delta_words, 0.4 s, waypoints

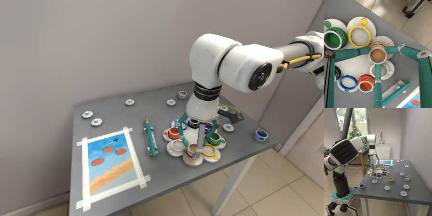R 105 403 309, 0 100 0, -92 0 -40, 33, tips 0 -24 199, 20 12 199, -20 11 199. Base. Camera 441, 1 62 79, 100 -1 0

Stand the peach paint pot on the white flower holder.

R left 1 down 9 tipaway 0 close 15t500512497i482489493m518489493 B500500500
